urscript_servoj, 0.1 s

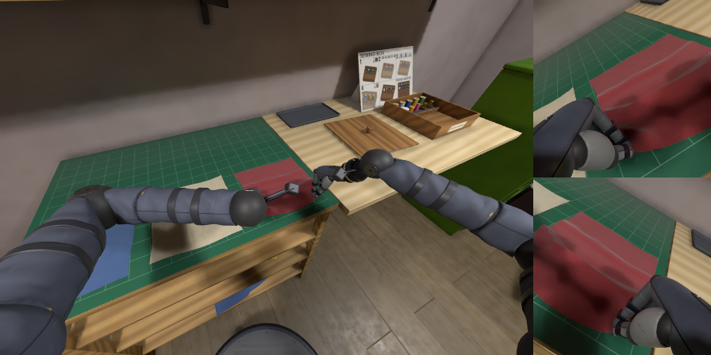R joints 60 54 -67 105 72 -54 22, 544 -166 815, -11 19 -98, 87 49 0, 0, tips 14 42 126, 17 51 125, 7 44 64, -10 40 58, -21 40 52. L joints 70 25 -88 121 32 -98 115, 468 18 815, 8 -21 -97, -94 -34 0, 0, tips 15 -42 125, 17 -51 125, 7 -44 69, -9 -40 61, -21 -40 55. Torso joints 592. Base. Head 0 45. Camera 131 0 1306, 71 0 -71, 0 -100 0
servoj([1.0471, 0.9384, -1.1654, 1.8250, 1.2617, -0.9403, 0.3783]) # right
rq_move(255) # right
set_thumb([0.014, 0.042, 0.126]) # right
set_index([0.017, 0.051, 0.125]) # right
set_middle([0.007, 0.044, 0.064]) # right
set_ring([-0.010, 0.040, 0.058]) # right
set_little([-0.021, 0.040, 0.052]) # right
servoj([1.2220, 0.4386, -1.5341, 2.1168, 0.5616, -1.7175, 2.0082]) # left
rq_move(255) # left
set_thumb([0.015, -0.042, 0.125]) # left
set_index([0.017, -0.051, 0.125]) # left
set_middle([0.007, -0.044, 0.069]) # left
set_ring([-0.009, -0.040, 0.061]) # left
set_little([-0.021, -0.040, 0.055]) # left
set_torso([0.592])
set_base([0.000, 0.000, 0.0000])
set_head([0.0016, 0.7871])

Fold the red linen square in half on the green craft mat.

servoj([1.0484, 0.9569, -1.1591, 1.8508, 1.2662, -0.9472, 0.3871]) # right
set_thumb([0.015, 0.046, 0.123]) # right
set_index([0.017, 0.048, 0.123]) # right
set_middle([0.007, 0.044, 0.070]) # right
set_ring([-0.010, 0.041, 0.063]) # right
set_little([-0.021, 0.040, 0.055]) # right
servoj([1.2263, 0.4303, -1.5271, 2.1313, 0.5690, -1.7395, 2.0152]) # left
set_thumb([0.015, -0.045, 0.123]) # left
set_index([0.017, -0.050, 0.124]) # left
set_middle([0.007, -0.044, 0.073]) # left
set_ring([-0.009, -0.040, 0.063]) # left
set_little([-0.021, -0.040, 0.057]) # left
set_base([0.000, 0.000, -0.0001])
set_head([0.0034, 0.7867])
